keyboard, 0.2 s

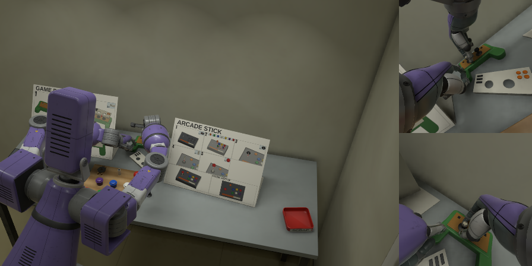R -217 1358 1580, -21 98 1, 4 0 100, 7, tips 15 29 124, 16 59 126, 6 43 75, -10 40 66. L -295 1375 1493, 0 100 6, -26 6 -96, 0, tips 33 -78 94, 30 -114 120, 5 -41 64, -10 -38 59. Base. Camera 1400, 2 64 77, 100 -4 0

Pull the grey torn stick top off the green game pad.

R> x4 thumb 0 4 -1 index 0 -2 -2 middle 0 0 -1 ring 0 0 -1 L> index -1 3 0
